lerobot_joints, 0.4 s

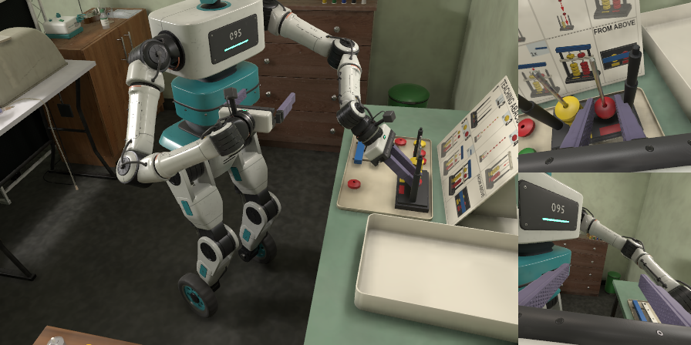R joints 28 39 -14 105 -46 89 -62, 345 -99 1110, -34 94 -7, 94 35 3, 128. L joints 72 11 -90 66 26 -73 -92, 702 104 872, 70 24 -67, 32 -95 0, 37. Torso joints 374. Base. Camera 1070 -919 1645, -56 59 -58, 75 65 -6
{"right_j1.pos": 28.3, "right_j2.pos": 39.4, "right_j3.pos": -14.3, "right_j4.pos": 105.1, "right_j5.pos": -46.1, "right_j6.pos": 89.0, "right_j7.pos": -62.4, "right_grip.pos": 100, "left_j1.pos": 71.9, "left_j2.pos": 10.6, "left_j3.pos": -89.9, "left_j4.pos": 66.1, "left_j5.pos": 25.9, "left_j6.pos": -72.5, "left_j7.pos": -92.5, "left_grip.pos": 29, "t1.pos": 373.9, "forward.pos": 0.0, "left.pos": 0.0, "turn_left.pos": 0.0}

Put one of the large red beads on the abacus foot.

{"right_j1.pos": 28.3, "right_j2.pos": 39.4, "right_j3.pos": -14.3, "right_j4.pos": 105.1, "right_j5.pos": -46.1, "right_j6.pos": 89.0, "right_j7.pos": -62.4, "right_grip.pos": 100, "left_j1.pos": 69.8, "left_j2.pos": 9.8, "left_j3.pos": -90.7, "left_j4.pos": 63.7, "left_j5.pos": 24.1, "left_j6.pos": -70.0, "left_j7.pos": -91.3, "left_grip.pos": 40, "t1.pos": 373.9, "forward.pos": 0.0, "left.pos": 0.0, "turn_left.pos": 0.0}
